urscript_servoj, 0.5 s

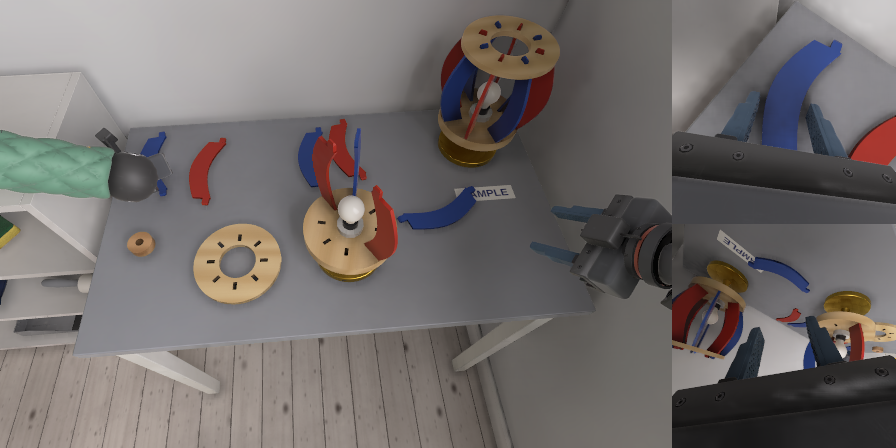R joints 25 27 -28 100 58 -70 -66, 813 -117 228, 34 60 -72, -91 3 -41, 49. L joints 36 66 -80 95 13 -70 -58, 640 646 16, 35 62 -71, 87 -49 0, 55. Torso joints 886. Base. Camera 425 -6 697, 42 28 -86, 55 -84 0
servoj([0.4444, 0.4727, -0.4830, 1.7481, 1.0050, -1.2269, -1.1453]) # right
rq_move(141) # right
servoj([0.6322, 1.1547, -1.3906, 1.6605, 0.2299, -1.2150, -1.0167]) # left
rq_move(128) # left
set_torso([0.886])
set_base([0.000, 0.000, 0.0000])

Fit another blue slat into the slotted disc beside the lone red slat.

servoj([0.6331, 1.1529, -1.3918, 1.6591, 0.2283, -1.2217, -1.0203]) # left
rq_move(161) # left
set_base([0.000, 0.000, -0.0001])
